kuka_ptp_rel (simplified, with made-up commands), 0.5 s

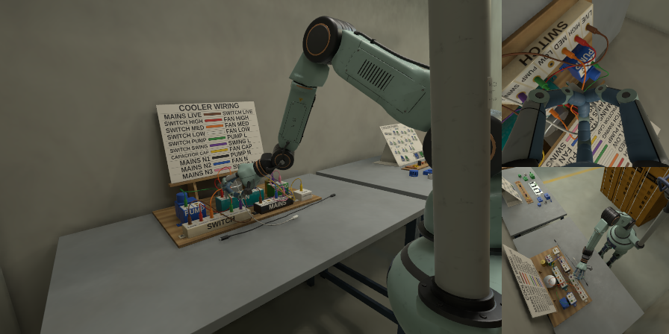R joints -5 40 111 137 42 -159, 622 169 953, 70 52 -49, 43 24 87, 0, tips 0 -8 130, 8 1 135, -7 2 134. Torso joints 299. Base. Camera -175 567 1227, 82 -53 -22, -55 -83 -6

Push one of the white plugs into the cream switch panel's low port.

PTP_REL {A1 -1.30, A2 8.13, A3 -6.54, A4 4.11, A5 0.49, A6 -5.74}
GRIP(6.0)
SET_index({index_x 0.5, index_y 0.5, index_z 1.0})
